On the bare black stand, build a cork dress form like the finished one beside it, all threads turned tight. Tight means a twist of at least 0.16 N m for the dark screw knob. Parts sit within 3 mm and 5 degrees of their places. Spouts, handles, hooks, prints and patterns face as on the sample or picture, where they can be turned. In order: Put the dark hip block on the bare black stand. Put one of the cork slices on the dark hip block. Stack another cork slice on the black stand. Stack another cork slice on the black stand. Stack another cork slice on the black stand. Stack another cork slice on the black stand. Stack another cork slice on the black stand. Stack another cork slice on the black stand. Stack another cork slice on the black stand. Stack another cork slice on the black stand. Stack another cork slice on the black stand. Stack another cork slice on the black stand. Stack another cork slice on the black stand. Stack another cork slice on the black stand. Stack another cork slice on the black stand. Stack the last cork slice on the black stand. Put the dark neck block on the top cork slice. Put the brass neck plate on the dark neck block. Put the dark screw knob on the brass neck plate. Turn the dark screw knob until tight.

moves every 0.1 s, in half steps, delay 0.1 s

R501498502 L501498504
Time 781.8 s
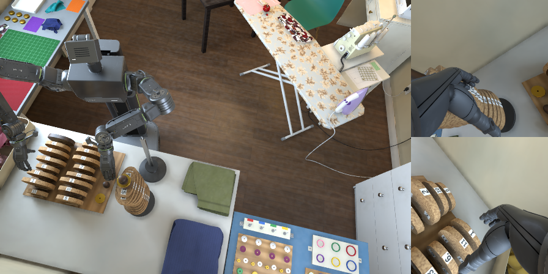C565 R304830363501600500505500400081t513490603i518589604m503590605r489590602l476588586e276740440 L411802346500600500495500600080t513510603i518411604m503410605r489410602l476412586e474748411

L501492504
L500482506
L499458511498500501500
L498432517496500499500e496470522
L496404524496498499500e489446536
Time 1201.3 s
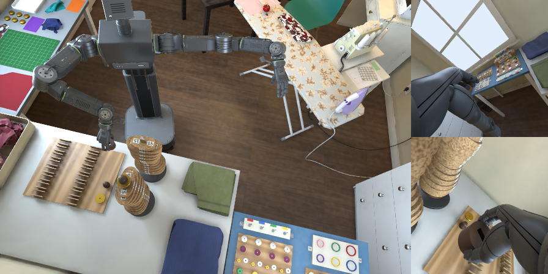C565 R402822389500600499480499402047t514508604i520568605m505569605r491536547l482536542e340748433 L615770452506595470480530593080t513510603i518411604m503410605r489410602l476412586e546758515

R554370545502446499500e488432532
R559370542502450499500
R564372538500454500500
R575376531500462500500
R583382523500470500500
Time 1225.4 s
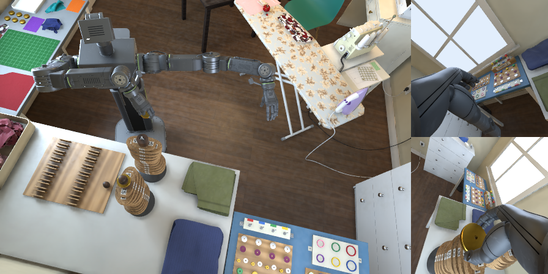C565 R457754400500600501575501434051t513507605i520571606m506571605r491536547l482535543e362718411 L599770417506595470479530593080t513510603i518411604m503410605r489410602l476412586e529758480

R492508471
R486516442
R480524418
R477528401498500501500
R476530399
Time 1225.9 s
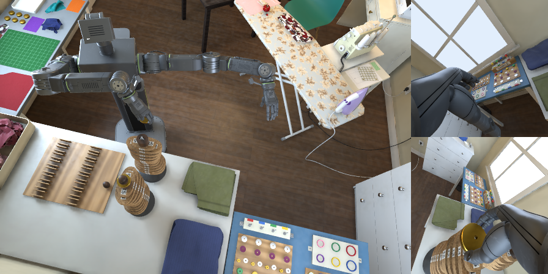C565 R455756393500600501575501434051t513507605i520571606m506571605r491536547l482535543e361721409 L599770417506595470479530593080t513510603i518411604m503410605r489410602l476412586e529758480

R481526414
R485518438
R489510466
R492504486
hold
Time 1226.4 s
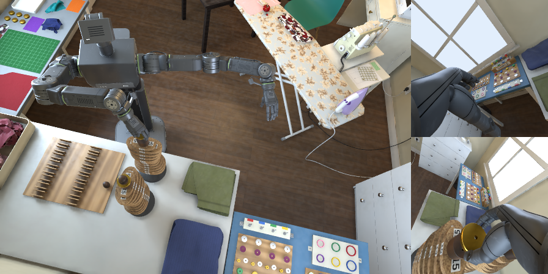C565 R452761376500600501575501434051t513507605i520571606m506571605r491536547l482535543e359727404 L599770417506595470479530593080t513510603i518411604m503410605r489410602l476412586e529759481

hold
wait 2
R499500502e505496503
R499504502
R497508503
R497512503
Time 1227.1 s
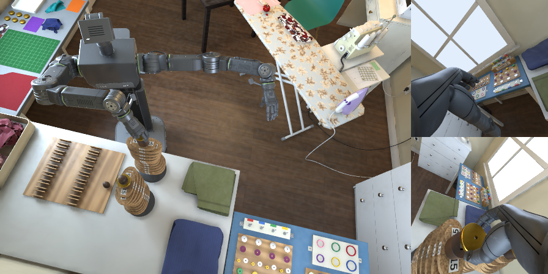C565 R452762376500600500575500434051t513507605i520571606m506571605r491536547l482535543e359727404 L599770417506595470479530593080t513510603i518411604m503410605r489410602l476412586e529758481

R496514501
R496514501
R496514501
R496512501
R497512503
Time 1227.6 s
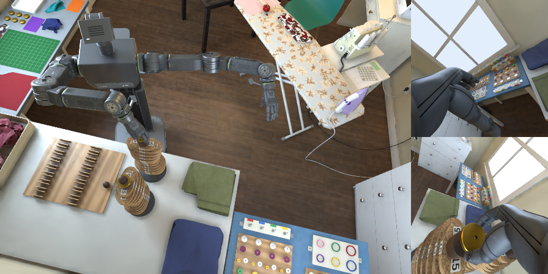C565 R452765376500600500575500434051t513507605i520571606m506571605r491536547l482535543e359728403 L599770417506595470479530593080t513510603i518411604m503410605r489410602l476412586e529758481

R497514503
R497514503
R497514503
R496514501
R496498501
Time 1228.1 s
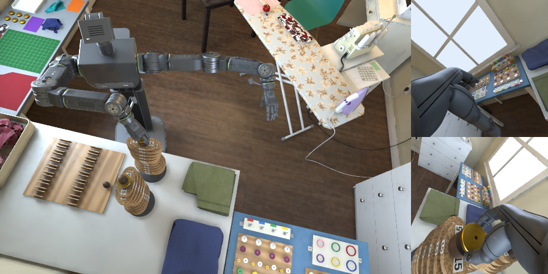C565 R452767376500600500575500434051t513507605i520571606m506570605r491536547l482535543e359729403 L599770417506595470479530593080t513510603i518411604m503410605r489410602l476412586e529758481

hold
hold
Rt499515499i500494500m500494499
hold
hold
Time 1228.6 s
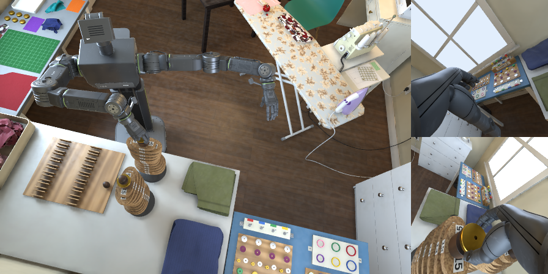C565 R452767376500600500575500434051t513507605i520570606m506570605r491536547l482535543e358729403 L599770417506595470479530593080t513510603i518411604m503410605r489410602l476412586e529758481

R498498501
R498500501
R498504501
R496508501
R496512501
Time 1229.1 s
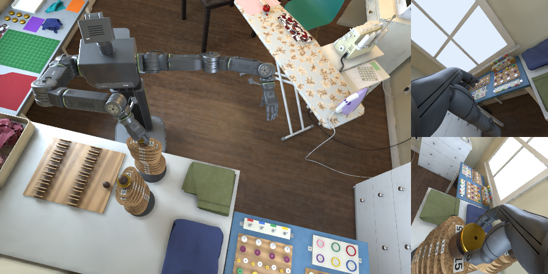C565 R452768376500600500575500434051t512506605i520570606m506570605r491536547l482535543e359729402 L599770417506595470479530593080t513510603i518411604m503410605r489410602l476412586e529758481

R498514501
R498514501499500498500
R498516501
R496516501
R496514501
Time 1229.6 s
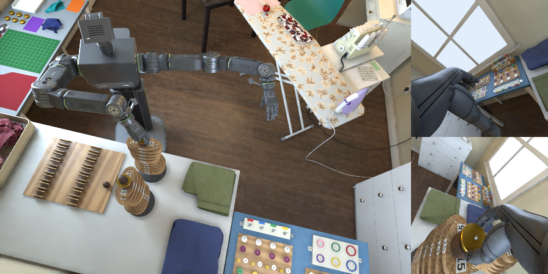C565 R452771376500600500575500434051t512506605i520570606m506570605r491536547l482535543e358730402 L599770417506595470479530593080t513510603i518411604m503410605r489410602l476412586e529758481

R496510501
R498506501
hold
R496498501
hold
Rt501515499i498494499m500493499
hold
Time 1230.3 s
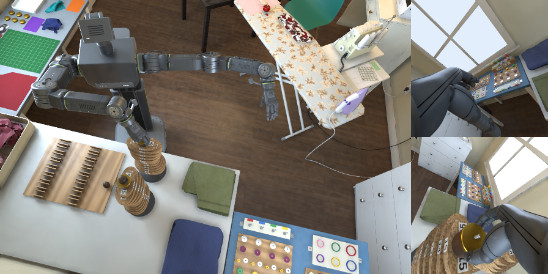C565 R452772376501600500575500434051t512506605i521570606m506570605r491536547l482535543e358731401 L599770417506595470479530593080t513510603i518411604m503410605r489410602l476412586e529758481

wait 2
Rt500512499i500496500m500495499
Rt500504500i500498500m500498500
Rt500499500i500501500m500501500
Rt500499500m500501500
Rt500499500i500502500m500502500
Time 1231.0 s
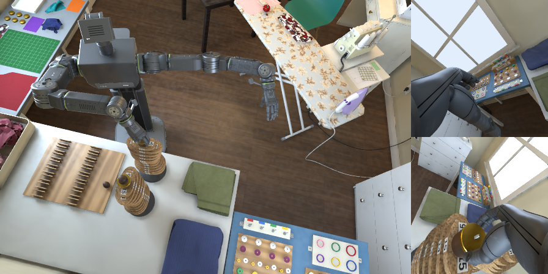C565 R452772376500600500575500434053t513505605i520571605m506571605r491536547l482535543e358731401 L599770417506595470479530593080t513510603i518411604m503410605r489410602l476412586e529758481

Rt500498500i500503500m500503500
Rt499496500i500505500m500506500r500500501l500500501
R499500502r500499504l500500502
Rt499499500r500499503l501498504
Rr500499505l500499502
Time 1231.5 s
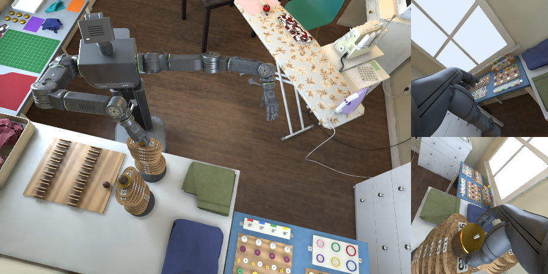C565 R452772376501600500575500434063t513501605i520576605m506576605r491535549l481535544e358731401 L599770417506595470479530593080t513510603i518411604m503410605r489410602l476412586e529758481

R497496503t500501500m499500500l501498503
R497490503r500500504
R497478503r500500502l501499502
R497458503
R497440503r500500501l500500501
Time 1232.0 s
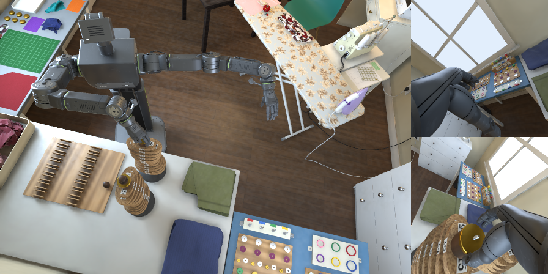C565 R452771376501600500575500434063t513501605i520577605m505577605r491534555l482532548e358730402 L599770417506595470479530593080t513510603i518411604m503410605r489410602l476412586e529758481

R497432503l500500501
R497434503
R497452503
hold
hold
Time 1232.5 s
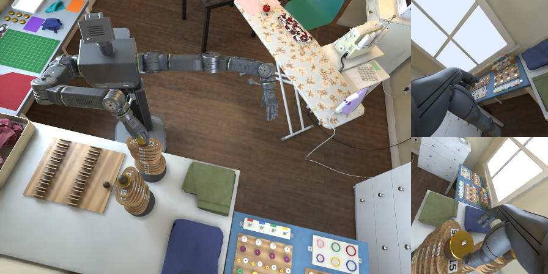C565 R452760376500600500575500434063t513501605i520577605m505577605r491534556l482532550e359727404 L599770417506595470479530593080t513510603i518411604m503410605r489410602l476412586e529758481

hold
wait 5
R494500502
hold
hold
R497498503
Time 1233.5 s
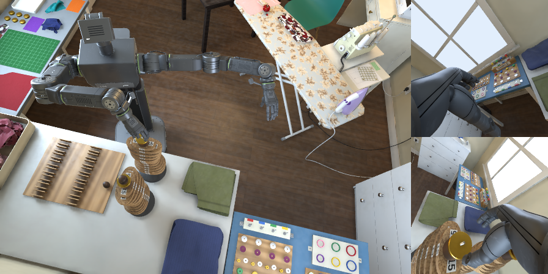C565 R452759376500600500575500434063t513501605i520577605m505577605r491534556l482532550e359726404 L599770417506595470479530593080t513510603i518411604m503410605r489410602l476412586e529758481

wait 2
R497488503e507488502 L495488504e499488496
R497472503e505472503 L495472504e499472496
R497452503e507456502 L495452504e498454494
R497438503e507446502 L495436504e500440492
R497432503e509442502 L495430504e499432490
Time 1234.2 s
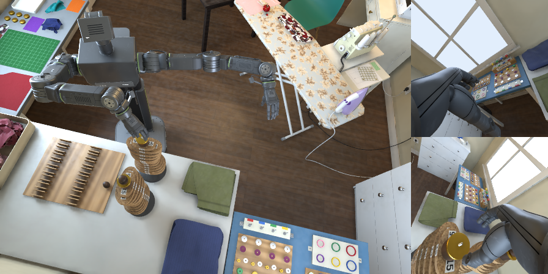C565 R452754376500600500575500434063t513501605i520577605m505577605r491534556l482532550e359721405 L599765417506595470479530593080t513510603i518411604m503410605r489410602l476412586e529753480

R497434503e506442500 L495434504e498434492
R497440503e506444500 L494440502e499438496
R497452503e503448497 L494450502e501448502
R497470503e503462497 Le501464504
Re503480497 L495484504
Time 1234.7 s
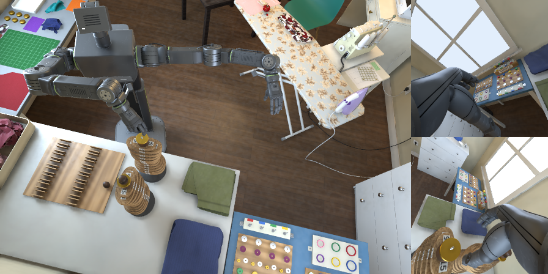C565 R452743376500600500575500434063t513501605i520577605m505577605r491534556l482532550e359711405 L599754417506595470480530593080t513510603i518411604m503410605r489410602l476412586e529743480

hold
hold
hold
R484508500
R468522498
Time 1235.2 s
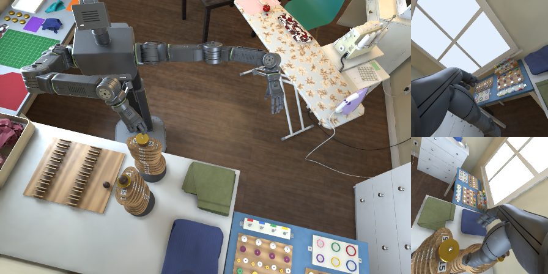C565 R452741376500600500575500434063t513501605i520577605m505577605r491534556l482532550e359709404 L599752417506595470479530593080t513510603i518411604m503410605r489410602l476412586e529741481

R443544495
R421562492500502500500
R404580489
R393590488
R389594489
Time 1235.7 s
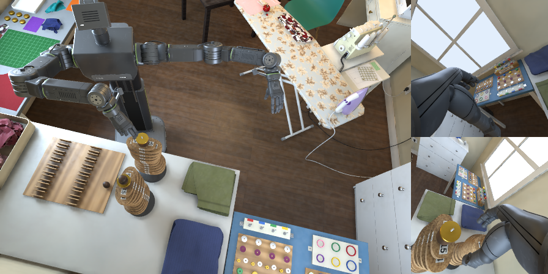C565 R440752374501600499575499434063t513501605i520577605m505577605r491534556l482532550e348712402 L599752417506595470480530593080t513510603i518411604m503410605r489410602l476412586e529741481

R389596489
R389596489
R389594489e404548505
R387596489e406546513
R387596489e407552517
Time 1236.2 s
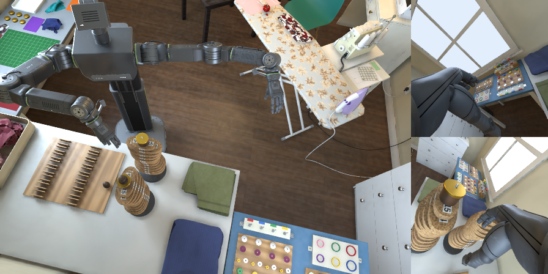C565 R418771371501600500575499433063t513501605i520577605m505577605r491534556l482532550e327721400 L599752417506595470479530593080t513510603i518411604m503410605r489410602l476412586e529741480

R387596489e411554522
R387596489
R387596489
R389596489
R389596489500502500500
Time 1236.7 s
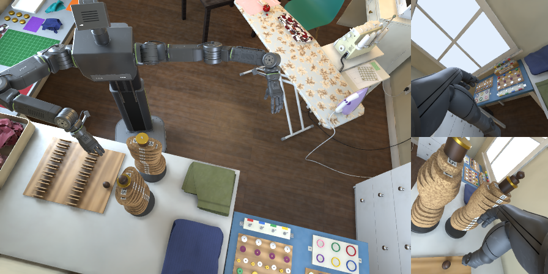C565 R394792368501600500575499434063t513501605i520577605m505577605r491534556l482532550e305734407 L598752417506595470479530593080t513510603i518411604m503410605r489410602l476412586e529741480

R389596489
R387596489
R389594489
R391592488e454536544
R400586490
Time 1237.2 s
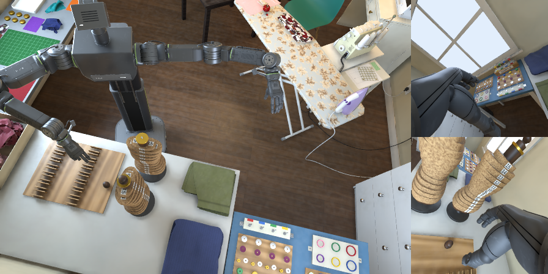C565 R374810365501600500574499433063t513501605i520577605m505577605r491534556l482532550e294744414 L598752417506595470479530593080t513510603i518411604m503410605r489410602l476412586e529741480

R417570492
R436552495
R460530497
hold
hold
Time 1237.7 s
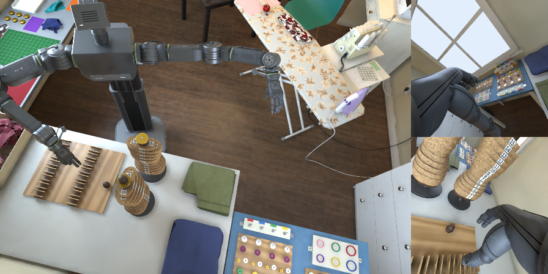C565 R360822363501600500574499433063t513501605i520577605m505577605r491534556l482532550e288748421 L598752417506595470479530593080t513510603i518411604m503410605r489410602l476412586e529741480

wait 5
R501498502
hold
hold
hold
R496500501
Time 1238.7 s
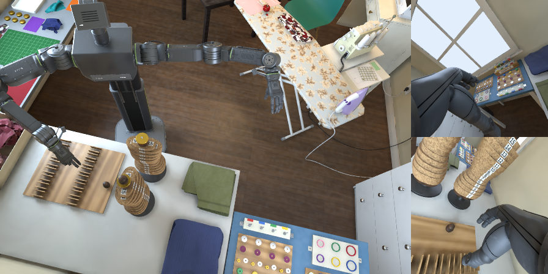C565 R360822363501600500574499433063t513501605i520577605m505577605r491534556l482532550e288749421 L598752417506595470479530593080t513510603i518411604m503410605r489410602l476412586e529741480

hold
R499500502
R503498503503504497500
R510496508509512489500
R520494511517522479500e505498495
R531490514526532468500e505498495
R540486516536542459500e506498492
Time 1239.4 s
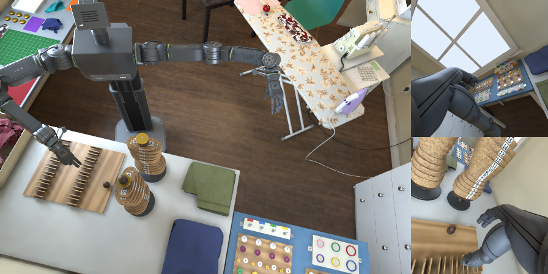C565 R362822364505600504570499429063t513501605i520577605m505577605r491534556l482532550e288749421 L598752417506595470479530593080t513510603i518411604m503410605r489410602l476412586e529741480

R550480517546552450500e506498492
R558472515556562441500e509498489
R563464512567572434500e509498489
R566456505579582426500e513500486
R565448495590590421500e513502486
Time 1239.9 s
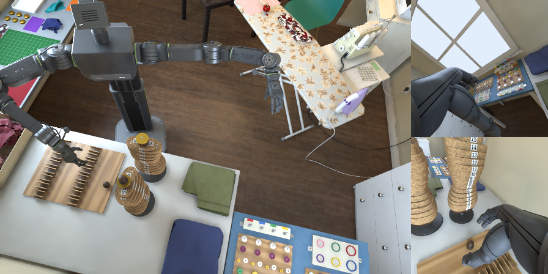C565 R375816367549583527536509407063t513501605i520577605m505577605r491534556l482532550e290748418 L598752417506595470479530593080t513510603i518411604m503410605r489410602l476412586e529741480

R560444484602598416500e511500487
R552440471611604412500e513500486
R541442460622608407500e513498486
R525448448629612403500e516500483
R510460439636614399500
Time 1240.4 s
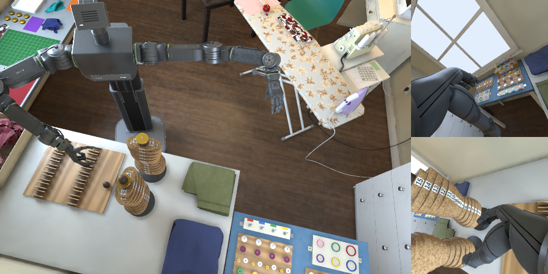C565 R388803362598518512496568427063t513501605i520577605m505577605r491534556l482532550e292748416 L598752417506595470479530593080t513510603i518411604m503410605r489410602l476412586e529741480

R494476433642618397500
R479492431645620394500e518498483
R466510435647620392500e518496483
R456528444644622388500e520496482
R449544458641622387500e520496482
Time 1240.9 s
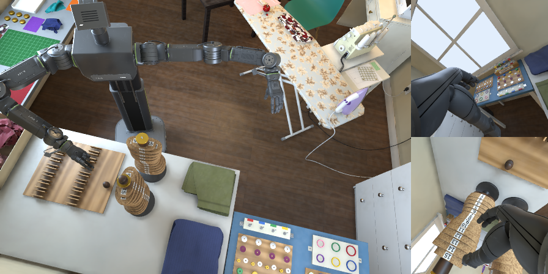C565 R386798347575480437527596501063t513501605i520577605m505577605r491534556l482532550e295748413 L598752417506595470479530593080t513510603i518411604m503410605r489410602l476412586e529740481

R449556472635624386500e520496482
R449564487629624388500e517496485
R451568501620624393500e519500485
R456568512611624397500e519498485
R460564521600624404500e521500484
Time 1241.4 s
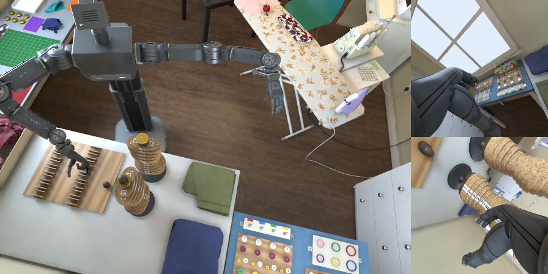C565 R373812340495541409597523505063t513501605i520577605m505577605r491534556l482532550e298747410 L598752417506595470479530593080t513510603i518411604m503410605r489410602l476412586e529741480

R467560530590622411500e521498484
R470556535578618421500e515500488
R475548536568612430500e517496487
R478542535558604439500e517498487
R480534532550596447500e512494491
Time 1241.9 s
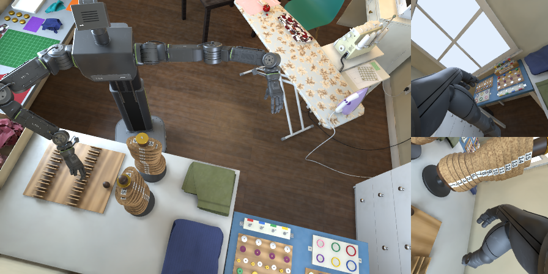C565 R367825346479588458577489437063t513501605i520577605m505577605r491534556l482532550e301747408 L598752417506595470479530593080t513510603i518411604m503410605r489410602l476412586e529741480

R481528530540586456500e514496490
R485524527534574464500e509500494
R488520524526560474500e509502494
R491514519519546480500e511502493
R493508512513532488500e509496494
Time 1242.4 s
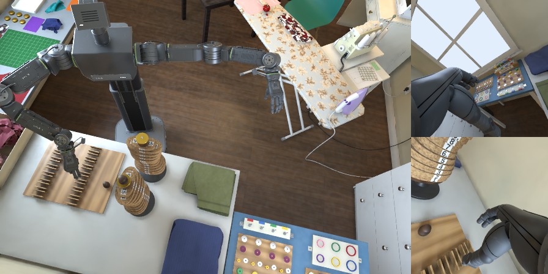C565 R364831354496600496522497403063t513501605i520577605m505577605r491534556l482532550e303747406 L598752417506595470479530593080t513510603i518411604m503410605r489410602l476412586e529741480

R494504508
R495502505503508497500
hold
hold
hold
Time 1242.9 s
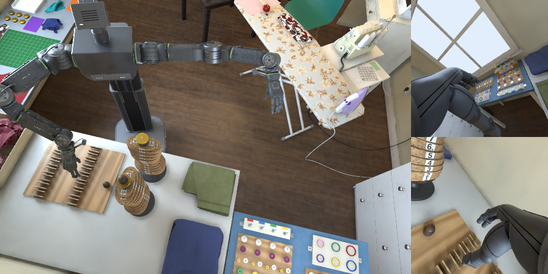C565 R364832355500600500512500401063t513501605i520577605m505577605r491534556l482532550e303747406 L598752417506595470479530593080t513510603i518411604m503410605r489410602l476412586e529740481

B501501500
B506509497
B515521492
B524533488
B529539486
B528538486
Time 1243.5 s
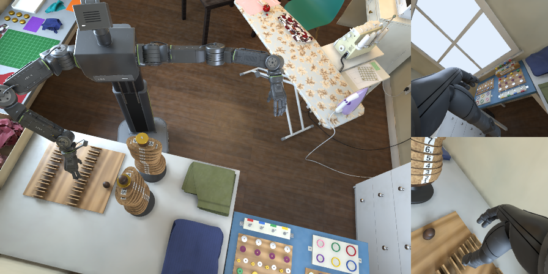C565 R368832352501600500510500400063t513501605i520577605m505577605r491534556l482532550e310747403 L603751410507595470482531593080t513510603i518411604m503410605r489410602l476412586e537740473

B522530489
B512517494
hold
hold
R489496507
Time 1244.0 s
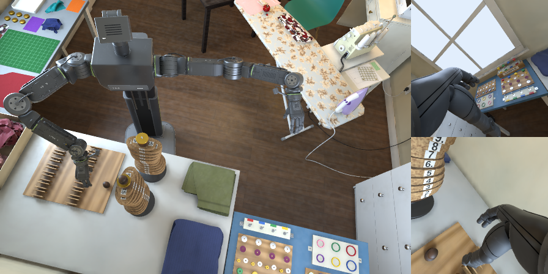C565 R379832344500600501507501400063t513501605i520577605m505577605r491534556l482532550e319747399 L617752394505595470484530594080t513510603i518411604m503410605r489410602l476412586e550741463

hold
hold
hold
hold
hold
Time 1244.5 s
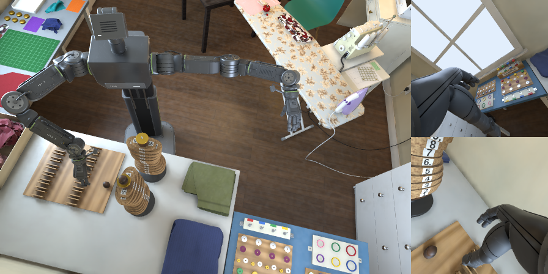C565 R379833344500600501507501400063t513501605i520577605m505577605r491534556l482532550e321747398 L616753394505595470484530594080t513510603i518411604m503410605r489410602l476412586e550740462

hold
hold
hold
hold
hold
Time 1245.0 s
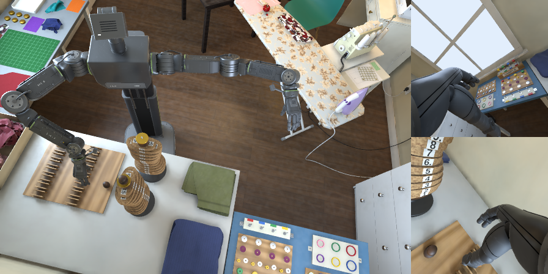C565 R378832345500600500507500400063t513501605i520577605m505577605r491534556l482532550e320747399 L616752395505595470484530594080t513510603i518411604m503410605r489410602l476412586e550740462

R499508504500494500500t500503500i500497500m500497500
R500520506500488500500t500505500i500495500m500495500e498520501
R502540508500476500500i500495500m500495500e495538504 Le499502498
R508556508500466500500t500501500i500499500m500499500e493552506
R512570507499458498500t500505500i500498500m500498500r500500499e497558505
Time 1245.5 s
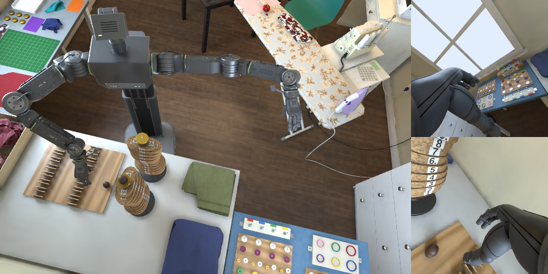C565 R379836345499600501514501401054t513506605i520572605m505572605r491534556l482532550e320751399 L616752395505595470484530594080t513510603i518411604m503410605r489410602l476412586e550741462

R515582508499452498500t500502500r501500500e508554498
R515586508498448499500t500503500i500498500m500498500
R515588510498448499500t499500500
R513588511498446501500t499500500
R513588511500448500500t500499500r499500500
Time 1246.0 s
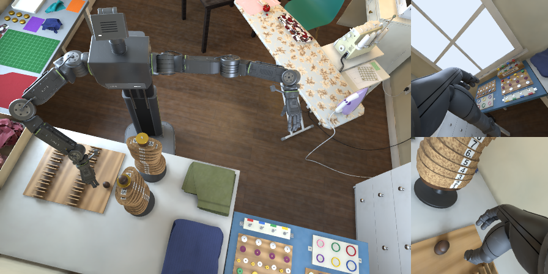C565 R382851346500600500543500410050t513508605i520570605m505571605r492534555l482532550e322760398 L616752395505595470484530594080t513510603i518411604m503410605r489410602l476412586e550741462

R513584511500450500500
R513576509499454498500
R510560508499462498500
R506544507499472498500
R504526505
